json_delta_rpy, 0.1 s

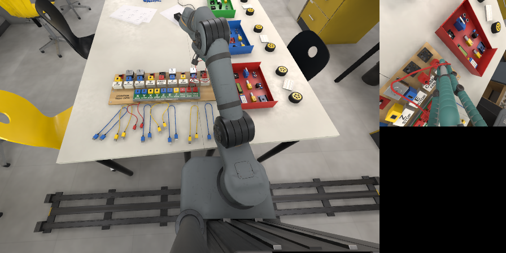R 676 18 95, 4 -50 -86, 7 -86 51, 14. Base. Head 0 63. Camera 3 169 699, 45 0 -89, 0 -100 0

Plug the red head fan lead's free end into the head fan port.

{"arm": {"position": {"x": 0.4, "y": -1.6, "z": -5.3}, "grip": 0.00}}
